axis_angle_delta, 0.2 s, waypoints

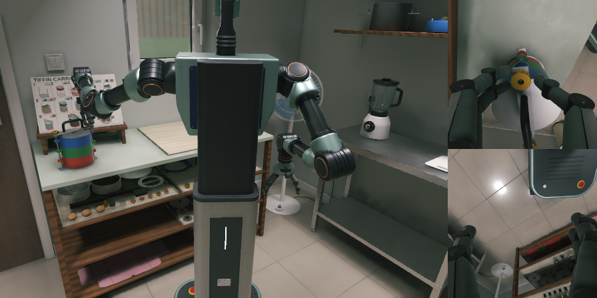R 162 -267 794, 0 0 -100, 0 100 0, 126, tips 0 -75 146, 12 74 147, -12 74 147. L 503 628 993, 0 0 -100, -77 -63 0, 32, tips 0 25 145, 12 -24 146, -12 -24 147. Base. Camera -982 80 1465, 92 -7 -38, -7 -100 3

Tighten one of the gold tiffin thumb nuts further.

right position: 0.0 0.0 0.0; index: 0.0 0.0 0.0; middle: 0.0 0.0 0.0
left position: 0.0 -0.1 0.0; rotation: 0.00 0.00 1.00 16.0; gripper: 3.0; thumb: 0.0 -0.1 0.0; index: 0.0 0.1 0.0; middle: 0.0 0.1 0.0
base: 0.0 0.0 0.0
